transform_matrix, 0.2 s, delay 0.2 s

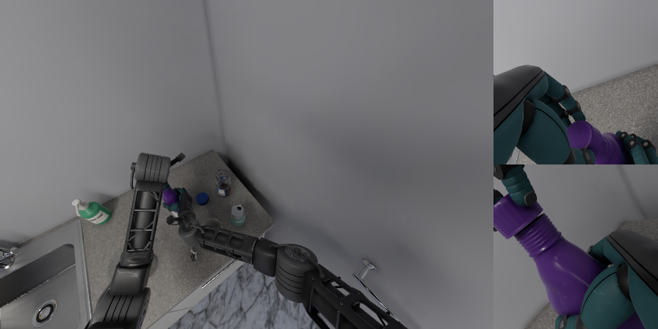R 611 271 153, 42 83 -37, 89 -45 0, 50, tips 18 21 124, 21 86 126, 4 87 125, -13 85 122. L 609 255 275, 1 0 -100, -67 -74 -1, 30, tips 17 -23 124, 24 -69 125, 4 -67 125, -10 -43 56. Base. Camera 235 -12 807, 62 -10 -78, -15 -99 0
right matrix: 0.164 0.893 0.418 0.611 0.328 -0.450 0.831 0.271 0.930 0.001 -0.367 0.153; gripper: 0.050; thumb: 0.018 0.021 0.124; index: 0.021 0.086 0.126; middle: 0.004 0.087 0.125; ring: -0.013 0.085 0.122
left matrix: 0.742 -0.670 0.006 0.609 -0.670 -0.742 0.003 0.255 0.002 -0.006 -1.000 0.275; gripper: 0.030; thumb: 0.017 -0.023 0.124; index: 0.024 -0.069 0.125; middle: 0.004 -0.067 0.125; ring: -0.010 -0.043 0.056
base: 0.000 0.000 0.000

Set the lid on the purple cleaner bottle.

right matrix: 0.165 0.893 0.418 0.612 0.327 -0.450 0.831 0.270 0.930 0.000 -0.367 0.152; gripper: 0.035; thumb: 0.018 0.062 0.108; index: 0.020 0.058 0.121; middle: 0.004 0.072 0.123; ring: -0.013 0.078 0.121
left matrix: 0.681 -0.732 0.006 0.609 -0.732 -0.681 0.003 0.255 0.002 -0.006 -1.000 0.268; gripper: 0.015; thumb: 0.020 -0.067 0.105; index: 0.021 -0.044 0.116; middle: 0.006 -0.046 0.116
